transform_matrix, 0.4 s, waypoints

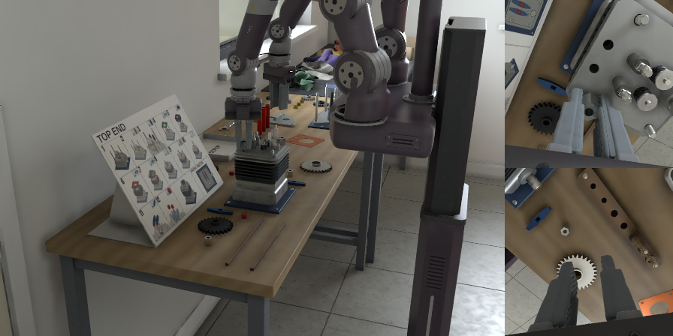R 363 -157 220, 0 0 -100, 87 -50 0, 27. L 379 99 175, -1 0 -100, -95 -32 1, 16. Base. Camera -159 1514 694, 32 -88 -36, -94 -34 0
right matrix: 0.497 0.867 -0.005 0.363 0.867 -0.497 -0.001 -0.157 -0.003 -0.004 -1.000 0.220; gripper: 0.027
left matrix: 0.324 -0.946 -0.008 0.379 -0.946 -0.324 0.002 0.099 -0.004 0.007 -1.000 0.175; gripper: 0.016
base: 0.000 0.000 0.000

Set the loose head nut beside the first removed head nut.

right matrix: 0.498 0.867 -0.005 0.352 0.867 -0.498 -0.001 -0.132 -0.003 -0.004 -1.000 0.218
left matrix: 0.319 -0.948 -0.011 0.382 -0.948 -0.319 0.004 0.106 -0.008 0.009 -1.000 0.194; gripper: 0.000
